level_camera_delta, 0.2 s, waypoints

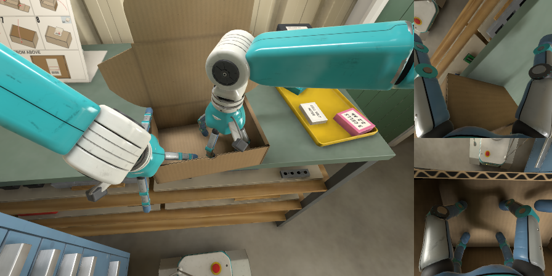R 35 379 271, -2 100 1, -85 -2 53, 75, tips 0 -44 123, 45 0 123, 0 44 123, -45 0 123. L -128 371 214, -8 90 43, -100 -6 -6, 126, tips 0 100 105, 103 0 101, 0 -99 106, -105 0 99. Base. Head -6 54. Camera 395, 0 81 59, 100 0 0

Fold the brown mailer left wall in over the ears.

R501506499499501502500t500500500i500500500m500500500r499500501 L500501501500500500500t500505493i502500497m500493493r500500499 B500500500 E500500
